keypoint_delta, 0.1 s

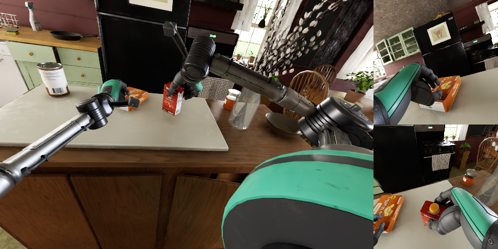R -11 214 499, -48 82 31, 54 0 84, 33, tips 15 22 124, 21 70 125, 4 70 125, -13 68 122, -28 67 109. L -193 286 548, 15 66 74, 29 69 -67, 12, tips 15 -34 124, 21 -61 125, 4 -61 125, -12 -62 122, -27 -64 109. Camera 354, 9 57 82, 99 -16 0

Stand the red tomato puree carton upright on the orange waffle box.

R463483532507499513491499488t501515496i500491498m500496499r501497499l500500500 L499503500505512490496491511t497515502i500500500m500501500r500500500
